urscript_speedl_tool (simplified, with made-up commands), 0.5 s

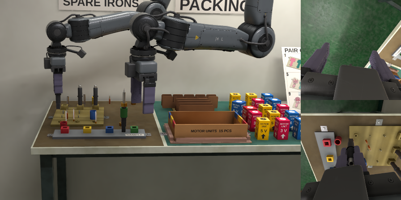R -322 385 1488, 0 100 0, -28 0 96, 17. L -14 322 1113, 0 100 0, -33 0 94, 94. Base. Camera 528, 1 27 96, 100 -3 0

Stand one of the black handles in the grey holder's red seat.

right: speedl(in_tool([-0.024, -0.165, 0.001, -0.01, 0.00, 0.04]), a=5)
right: rq_move(218)
left: speedl(in_tool([0.000, 0.000, 0.000, 0.00, 0.00, 0.00]), a=5)
left: rq_move(0)
set_base([0.000, 0.000, 0.000])
